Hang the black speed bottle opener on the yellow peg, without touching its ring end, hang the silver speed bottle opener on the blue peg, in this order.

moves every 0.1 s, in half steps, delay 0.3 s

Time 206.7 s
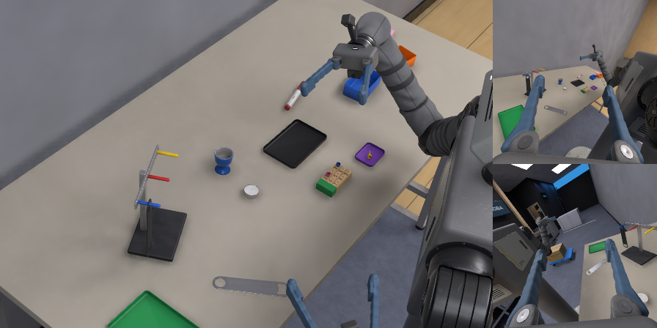C545 R573769575455507411415527545124e654825606 L560759441490507599599497511124e598832378

hold
R488506490503504497500
R467516476509510492500
R439530458515518485500
R413542440520524481500
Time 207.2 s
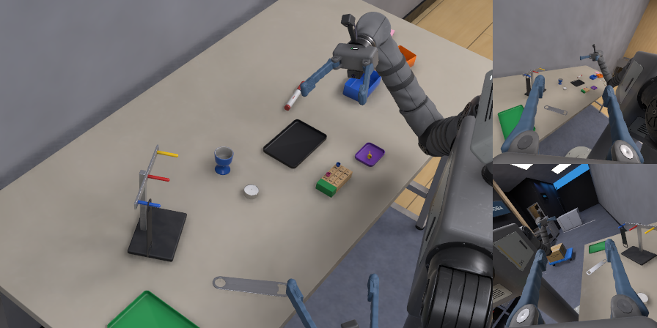C545 R572769575455507411415527545124e654825606 L560759441490507599599497511124e598832378

R398550429525530478500e457492506
R389554422528532475489e443486511
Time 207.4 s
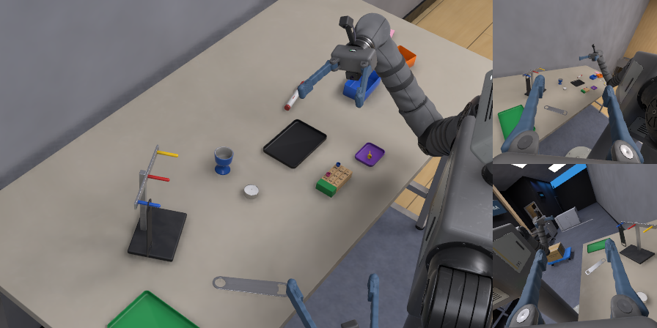C545 R569771572452512413418529549124e653824607 L560759441490507599599497511124e598832378

R385554421530534475500e427480514
R383556421531536473489e414470517
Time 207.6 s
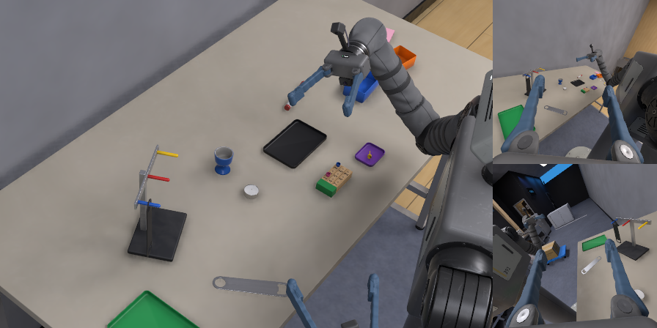C545 R561775566447520418423530557124e650824607 L560759441490507599599497511124e598832378

R382556420531536473500e398466514
R383558422528538475490e384460506
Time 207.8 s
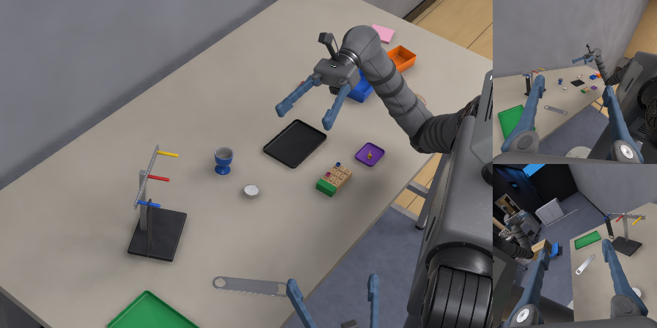C545 R552780560442531425431530565113e645822608 L560759441490507599599497511124e598832378

R382560426526538474500e371460494
R383562429526540474490e362456481
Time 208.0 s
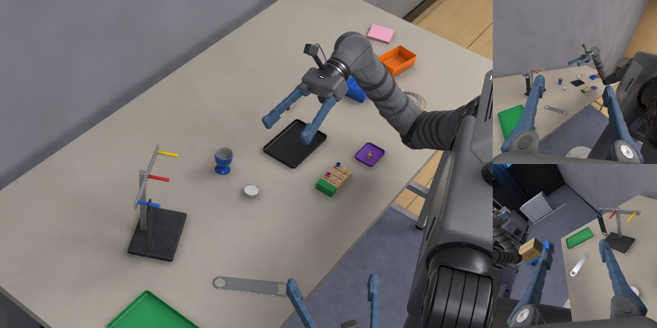C545 R543784554438541433440530574102e637820610 L560759441490507599599497511124e598832378

R383564431524542474500e361444478
R382566433524542474490e362424481
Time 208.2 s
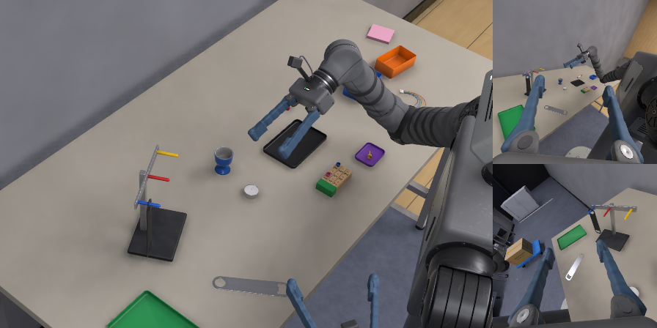C545 R533789548435550443449528582092e627817610 L560759441490507599599497511124e598832378

R383570435524544476500e364406481
R384574439523544478500e365390476
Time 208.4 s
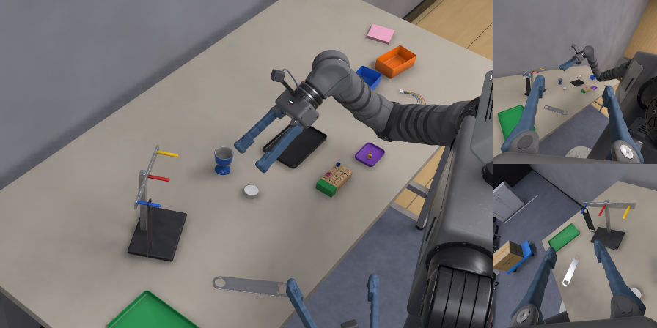C545 R524794542434559453460526588082e616813608 L560759441490507599599497511124e598832378

R387580444523544479500e368366472
R390584449523546484500e370350460
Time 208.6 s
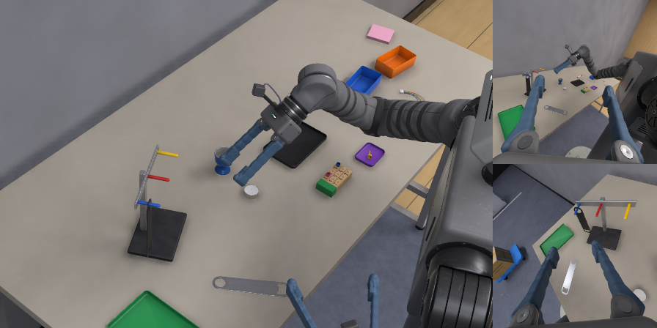C545 R515800536434566464472523593072e605807606 L560759441490507599599497511124e598832378

R396588457524546488500e378344446
R403588468524544495500e388354426
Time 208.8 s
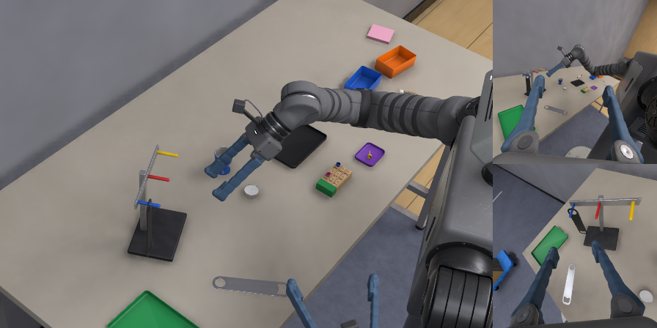C545 R506806531435572476485518597072e595797604 L560759441490507599599497511124e598832378

R419576479523538500500e409380420
R437560486520530504500e430410424
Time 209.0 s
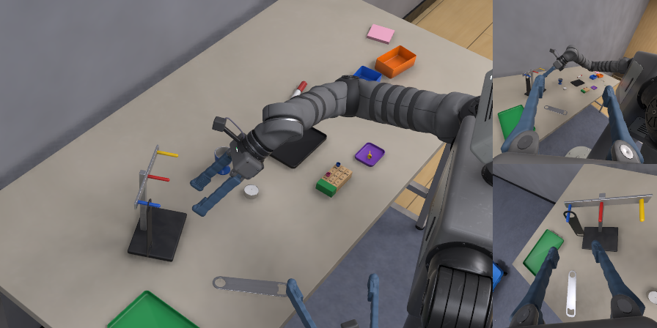C545 R497813527436576489497513599072e585785600 L560759441490507599599497511124e598832378

R459540492513522504500e455442441
hold
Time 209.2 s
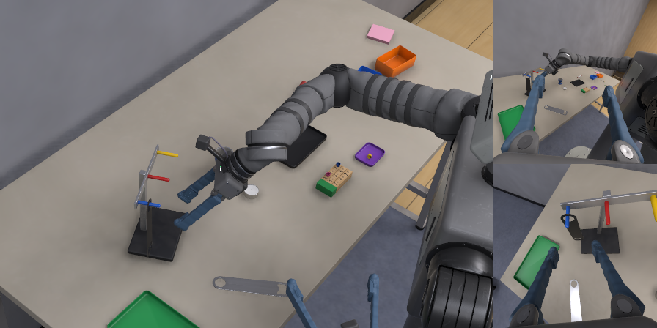C545 R490820524436577501508506599072e577775594 L560759441490507599599497511124e598832378

R490510499504506501500
hold
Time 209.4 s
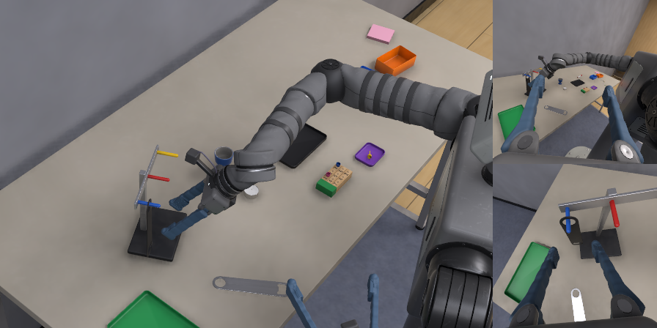C545 R486824523436576509515502599072e572769589 L560759441490507599599497511124e598832378

hold
hold
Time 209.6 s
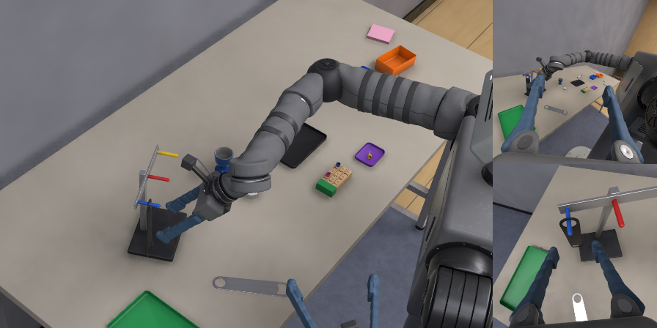C545 R485825523436576511518500598072e571768587 L560759441490507599599497511124e598832378

R498504501
R484520504e495496494
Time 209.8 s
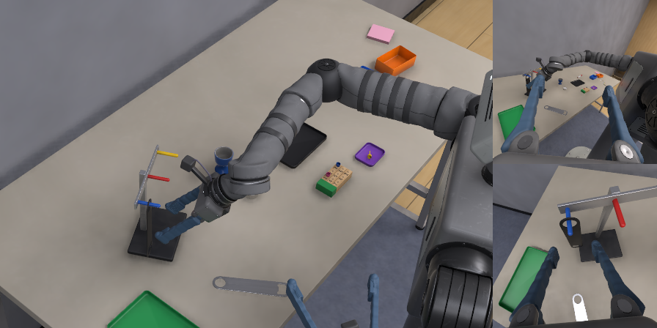C545 R485825523436576512518500598072e571768586 L560759441490507599599497511124e598832378

R469542508e492492485
R453558511e486490475
R447566512e484492468
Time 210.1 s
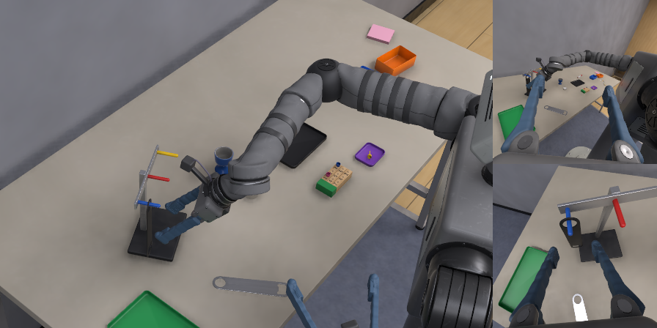C545 R485825523436576512518500598072e571768586 L560759441490507599599497511124e598832378

R449562510e484492468
R457552511e486494471
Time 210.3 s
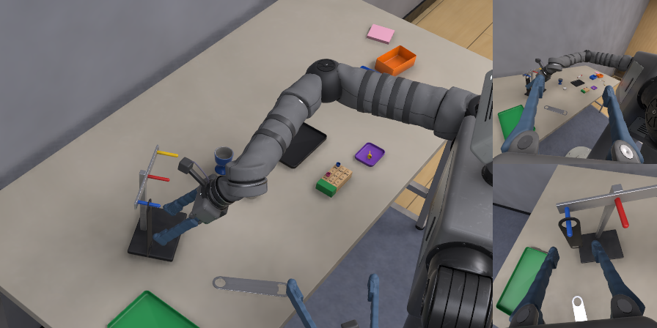C545 R482829524436576512518500598072e570767584 L560759441490507599599497511124e598832378

R471532506e491496481
Re496498491
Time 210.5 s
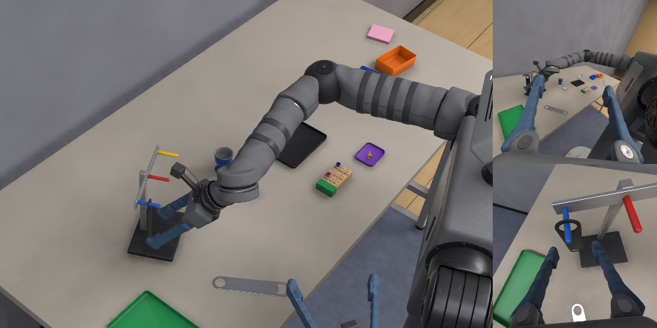C545 R478834525436576512518500598072e568766581 L560759441490507599599497511124e598832378

hold
R498502501500500500460
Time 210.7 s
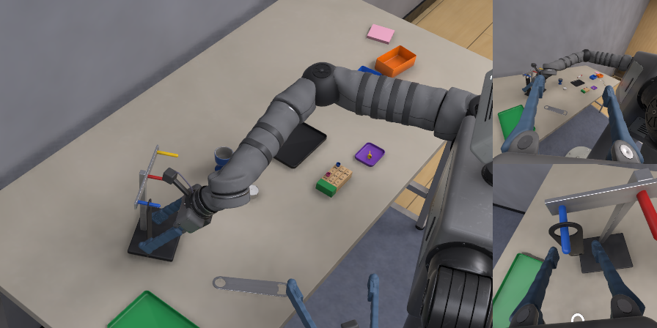C545 R474838525436576512518500598072e567766579 L560759441490507599599497511124e598832378

R500500500500500500460
R500500500500500500460
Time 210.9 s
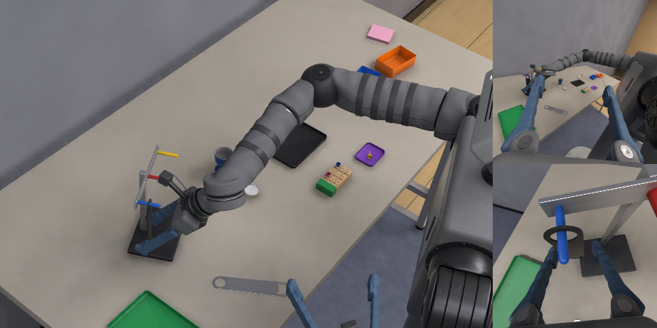C545 R473839526436576512518500598072e567766579 L560759441490507599599497511124e598832378

hold
hold
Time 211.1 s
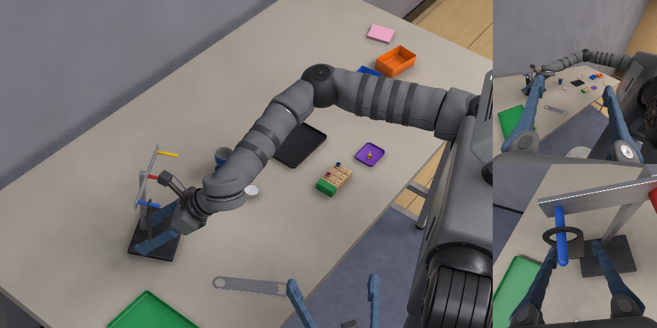C545 R473839526436576512518500598072e567766579 L560759441490507599599497511124e598832378

R500500500500500500472
hold
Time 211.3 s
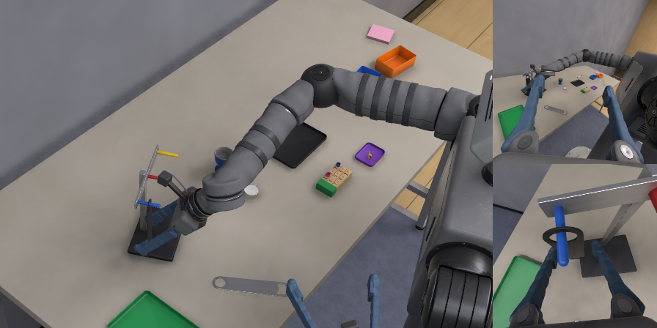C545 R473839526436576512518500598056e567766579 L560759441490507599599497511124e598832378

hold
hold
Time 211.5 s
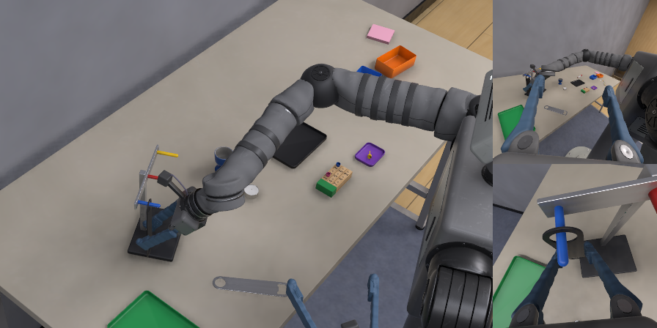C545 R473839526436576512518500598038e567766579 L560759441490507599599497511124e598832378

hold
R507490498e501486504
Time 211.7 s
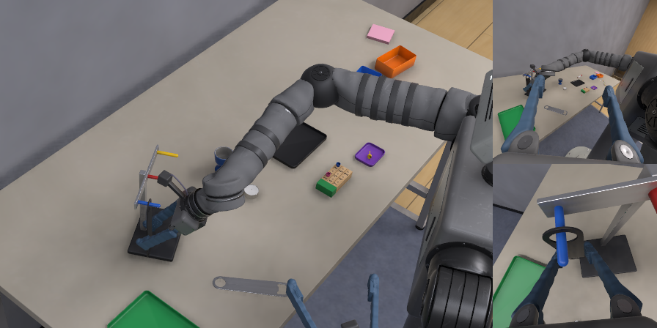C545 R473839526436576512518500598038e567766579 L560759441490507599599497511124e598832378

R518484497e502472507
R537482494e502458513
R556490493e507462519
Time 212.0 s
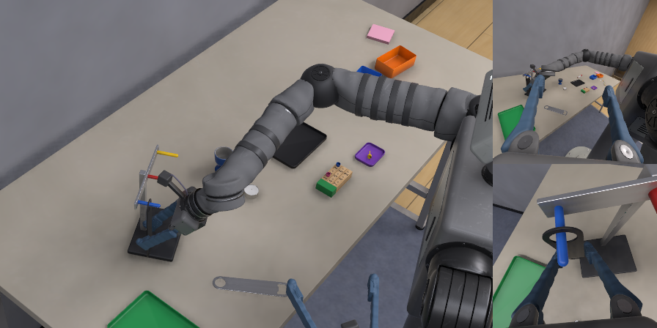C545 R473839526436576512518500598038e567766579 L560759441490507599599497511124e598832378

R566494500500500500500e513468529
R572498517
